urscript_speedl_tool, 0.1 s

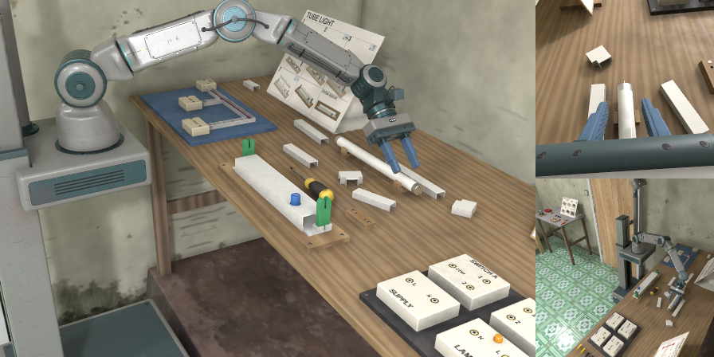R 323 613 1318, 35 69 -64, -88 0 -48, 45. Base. Camera 1528, 0 44 90, 100 -1 0

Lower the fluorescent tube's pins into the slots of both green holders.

speedl(in_tool([-0.060, 0.000, -0.012, -0.03, 0.00, 0.03]), a=5)
rq_move(150)
set_base([0.000, 0.000, 0.00])
